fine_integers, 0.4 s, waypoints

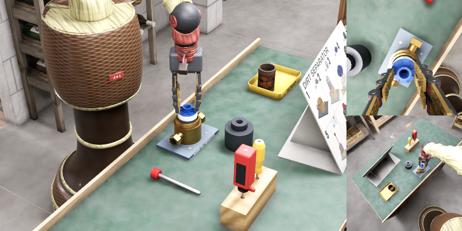R 693 5 136, 1 0 -100, -58 -81 0, 43. Camera 1897 -739 1102, -71 41 -58, 52 85 -3
69253,499,13635,29888,-9626,156,4294

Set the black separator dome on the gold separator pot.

69866,1217,17312,29893,-9556,136,8615
